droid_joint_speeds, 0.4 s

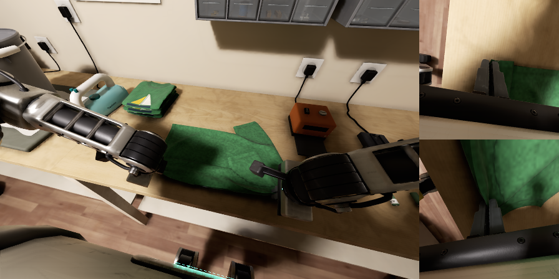R joints 98 39 -119 142 -120 75 20, 298 -130 33, 26 0 -97, 97 -2 26, 4. L joints 86 51 -113 142 -126 102 5, 302 246 32, 27 41 -87, 96 -6 26, 4. Torso joints 438. Base. Head 12 49. Camera 116 16 428, 64 14 -76, 21 -98 0

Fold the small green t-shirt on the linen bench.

[0.00, 0.03, 0.02, -0.05, 0.16, -0.07, -0.12, 0.71, 0.01, -0.01, 0.05, -0.06, 0.20, -0.02, -0.08, 0.72, 0.000, 0.000, 0.000, 0.000, 0.00, 0.00]
